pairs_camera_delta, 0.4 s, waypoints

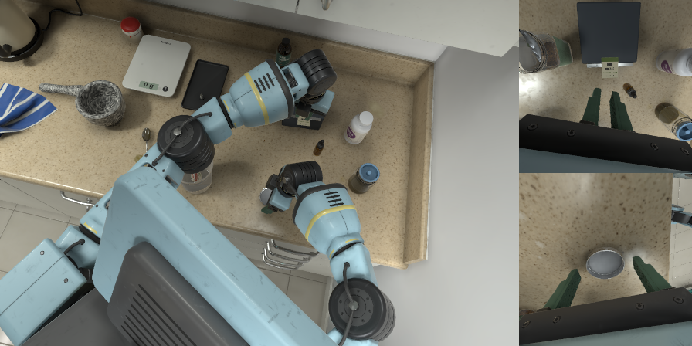R 36 63 983, -30 26 92, -37 86 -36, 85. L 118 -158 932, 0 26 97, 93 36 -9, 16. Base. Camera 962, 5 -36 -93

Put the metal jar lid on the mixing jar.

R: position x=+0 y=+4 z=+10 rotation rx=+0.0 ry=+0.3 rz=-0.1 | L: position x=+0 y=+0 z=+0 rotation rx=+0.3 ry=+0.2 rz=-0.1 | base forward=+0 left=+0 turn_left=+0.0
